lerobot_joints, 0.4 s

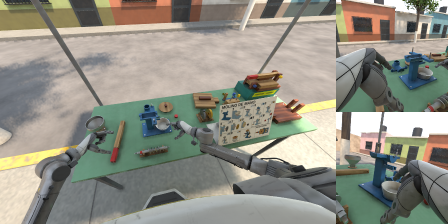R joints 6 43 -47 97 -28 5 89, 525 -124 82, 20 63 -75, 81 32 49, 65, tips 10 -4 134, 16 106 135, 7 47 80, -11 43 71. L joints -15 33 -3 131 60 -47 15, 470 240 185, 16 -67 -72, -94 11 -31, 61, tips 10 3 134, 17 -102 136, 7 -47 80, -10 -43 72. Torso joints 821. Base. Head -12 49. Camera 130 -15 757, 64 -13 -75, -20 -98 0
{"right_j1.pos": 6.5, "right_j2.pos": 42.9, "right_j3.pos": -47.4, "right_j4.pos": 96.6, "right_j5.pos": -28.0, "right_j6.pos": 4.6, "right_j7.pos": 89.3, "right_grip.pos": 62, "right_thumb_x.pos": 9.6, "right_thumb_y.pos": -4.0, "right_thumb_z.pos": 134.3, "right_index_x.pos": 16.3, "right_index_y.pos": 106.5, "right_index_z.pos": 135.5, "right_middle_x.pos": 6.8, "right_middle_y.pos": 47.1, "right_middle_z.pos": 80.5, "right_ring_x.pos": -10.7, "right_ring_y.pos": 43.1, "right_ring_z.pos": 71.3, "left_j1.pos": -14.6, "left_j2.pos": 33.1, "left_j3.pos": -3.0, "left_j4.pos": 131.3, "left_j5.pos": 60.1, "left_j6.pos": -46.5, "left_j7.pos": 14.8, "left_grip.pos": 59, "left_thumb_x.pos": 9.8, "left_thumb_y.pos": 2.9, "left_thumb_z.pos": 134.2, "left_index_x.pos": 16.7, "left_index_y.pos": -101.8, "left_index_z.pos": 136.0, "left_middle_x.pos": 6.5, "left_middle_y.pos": -47.2, "left_middle_z.pos": 80.4, "left_ring_x.pos": -10.3, "left_ring_y.pos": -43.0, "left_ring_z.pos": 71.6, "t1.pos": 821.3, "forward.pos": 0.0, "left.pos": 0.0, "turn_left.pos": 0.0, "pan.pos": -11.5, "tilt.pos": 48.8}

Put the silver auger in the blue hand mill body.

{"right_j1.pos": 12.0, "right_j2.pos": 52.9, "right_j3.pos": -64.1, "right_j4.pos": 116.2, "right_j5.pos": -18.5, "right_j6.pos": -25.4, "right_j7.pos": 107.9, "right_grip.pos": 41, "right_thumb_x.pos": 12.7, "right_thumb_y.pos": 11.4, "right_thumb_z.pos": 134.1, "right_index_x.pos": 16.3, "right_index_y.pos": 90.0, "right_index_z.pos": 135.3, "right_middle_x.pos": 6.8, "right_middle_y.pos": 47.5, "right_middle_z.pos": 80.5, "right_ring_x.pos": -10.6, "right_ring_y.pos": 43.1, "right_ring_z.pos": 71.4, "left_j1.pos": -16.1, "left_j2.pos": 20.5, "left_j3.pos": -12.6, "left_j4.pos": 128.9, "left_j5.pos": 39.0, "left_j6.pos": -53.5, "left_j7.pos": 24.2, "left_grip.pos": 38, "left_thumb_x.pos": 12.9, "left_thumb_y.pos": -13.6, "left_thumb_z.pos": 134.1, "left_index_x.pos": 16.7, "left_index_y.pos": -85.5, "left_index_z.pos": 135.8, "left_middle_x.pos": 6.5, "left_middle_y.pos": -46.9, "left_middle_z.pos": 80.4, "left_ring_x.pos": -10.5, "left_ring_y.pos": -43.0, "left_ring_z.pos": 72.0, "t1.pos": 821.5, "forward.pos": 0.0, "left.pos": -0.1, "turn_left.pos": 0.0, "pan.pos": -11.5, "tilt.pos": 48.8}
